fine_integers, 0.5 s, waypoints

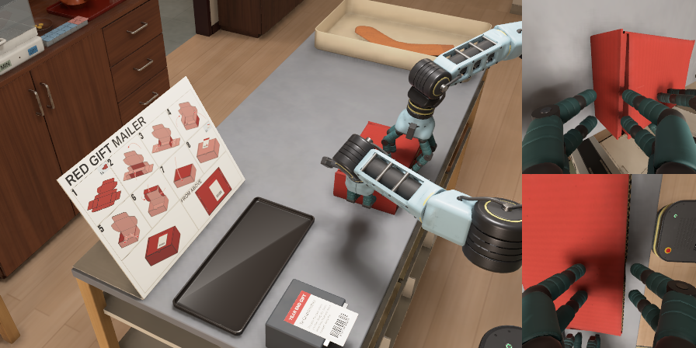R 535 6 934, 9 0 -100, -100 -2 -9, 51, tips 19 -35 131, 19 33 131, -19 33 131, -19 -36 131. L 579 136 924, 0 -59 -80, 0 -80 59, 29, tips 19 23 131, 19 -22 131, -19 -23 131, -19 23 131. Base. Camera 333 1087 1764, 37 -67 -64, -88 -47 -1
53477,635,93427,-21981,21568,-971,5139,1877,-3480,13090,1857,3279,13107,-1857,3289,13109,-1857,-3551,13102,57885,13619,92387,25050,23,14,2898,1870,2287,13133,1857,-2231,13143,-1857,-2279,13089,-1857,2283,13122,0,0,0

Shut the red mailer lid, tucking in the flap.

53187,667,92366,-22144,21744,-609,5192,1877,-3356,13082,1857,3421,13104,-1857,3421,13106,-1857,-3456,13101,56924,23077,97749,22515,1270,2243,2983,1870,2264,13131,1857,-2221,13141,-1857,-2347,13116,-1857,2261,13150,10,-7,0
